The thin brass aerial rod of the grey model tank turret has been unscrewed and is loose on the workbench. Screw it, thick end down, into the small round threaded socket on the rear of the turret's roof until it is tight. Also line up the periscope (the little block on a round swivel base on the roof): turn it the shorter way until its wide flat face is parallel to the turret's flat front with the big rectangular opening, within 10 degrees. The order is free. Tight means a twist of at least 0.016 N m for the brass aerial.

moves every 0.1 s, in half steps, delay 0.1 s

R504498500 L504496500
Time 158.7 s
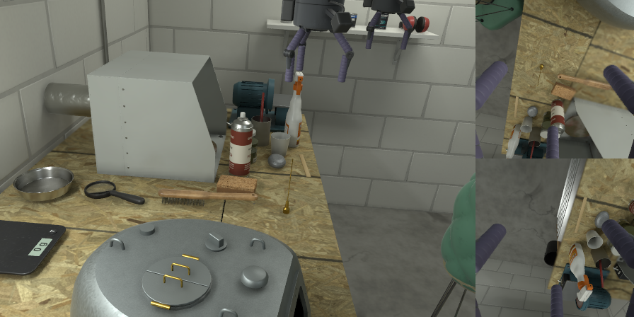C525 R599541527500600500425500434102e683466505 L537543437500600500425500434102e611461394

R504492500 L504490500
R504478500e497484502 L504476500e497482502
R504458500e497466502 L503458501e497466502
R504440500e497452499 L503442501e497452502
R504436500e496446500 L504438500e497446502
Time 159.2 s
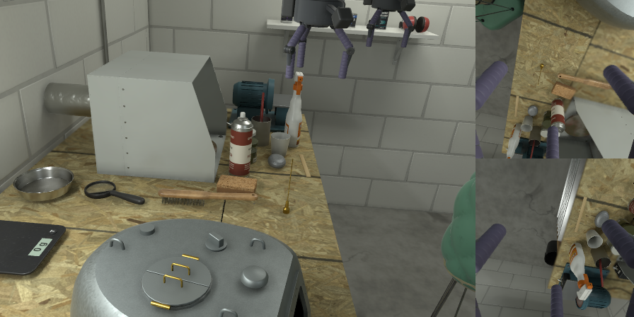C525 R599537527500600500425500434102e683462505 L537539437500600500425500434102e611457394

R503440498e496444500 L504440500e497444502
R502456499e495452503 L504454500e495450503
hold
hold
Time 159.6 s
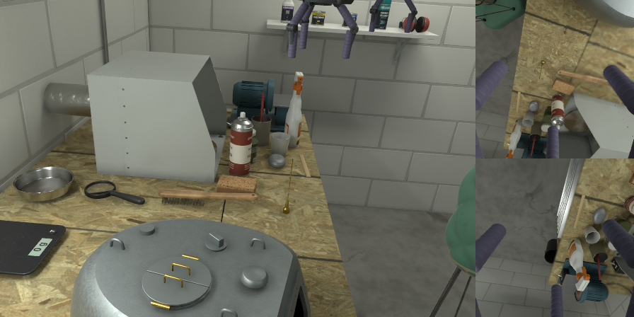C525 R599529527500600500425500434102e683454505 L537531437500600500425500434102e611449394

hold
hold
hold
L496506490500498500460
